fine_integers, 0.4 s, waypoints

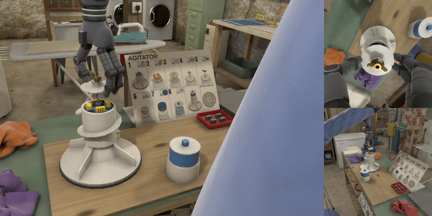R 732 -111 283, 1 0 -100, -96 -27 -1, 80, tips 0 -54 176, 15 49 178, -15 48 178. Camera 64 217 576, 68 -58 -44, -63 -77 5
73197,-11088,28315,-24934,18992,-77,8001,0,-5373,17639,1517,4936,17792,-1517,4820,17802

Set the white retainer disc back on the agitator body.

73365,-11093,27486,-24930,18999,-77,6507,0,-4543,17575,1517,4262,17727,-1517,4202,17745
